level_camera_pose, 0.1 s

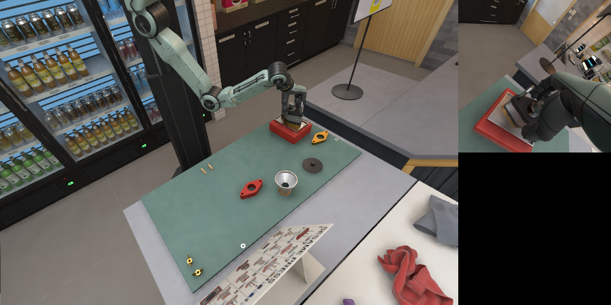R 241 680 922, 5 100 -6, 77 0 64, 68, tips 19 12 148, 31 100 150, 8 100 150, -13 48 80. Base. Camera 1685, -7 72 69, 100 10 0
R560670480505600494577500564068t500500500i500500500m500500500r500500500 B500500500

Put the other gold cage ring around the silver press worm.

R560664480505600494577500564074t501498500i500502500m500502500
